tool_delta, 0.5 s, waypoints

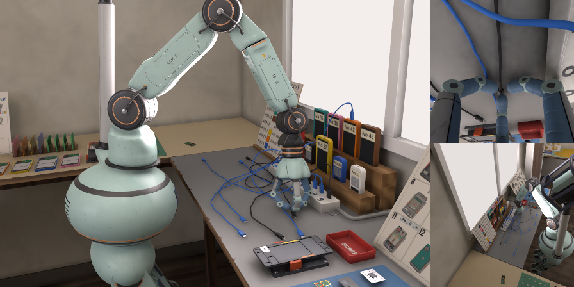R 199 505 1008, -1 97 -23, 87 -10 -48, 17, tips 0 -16 132, 15 8 133, -14 8 132. Base. Camera 515, -1 29 96, 100 4 0

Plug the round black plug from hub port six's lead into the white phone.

R504505502500500500501t500500500i501500500m500500500
